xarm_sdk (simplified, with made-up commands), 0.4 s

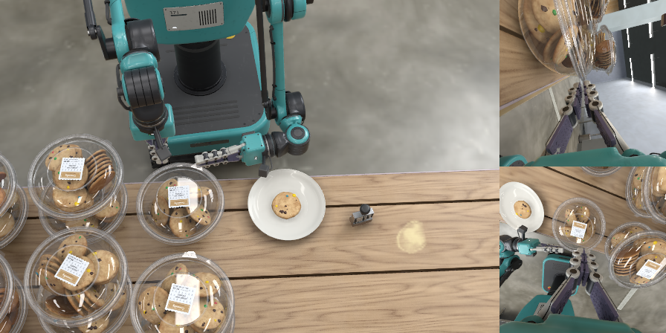R 709 -118 303, 0 0 -100, 0 -100 0, 0. L 612 -31 78, 10 -99 0, 0 0 100, 6. Camera 1351 -24 1435, -46 7 -89, 15 99 0
right.set_servo_cartesian([709.4, -117.6, 302.6, 179.9, 0.0, -0.1])
right.set_gripper_position(0)
left.set_servo_cartesian([612.4, -30.9, 78.0, 89.9, -0.1, 5.8])
left.set_gripper_position(42)

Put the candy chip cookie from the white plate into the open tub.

right.set_servo_cartesian([709.9, -117.4, 302.7, 179.9, 0.2, -0.1])
left.set_servo_cartesian([612.3, -30.9, 78.1, 90.0, 0.0, 5.9])
left.set_gripper_position(0)
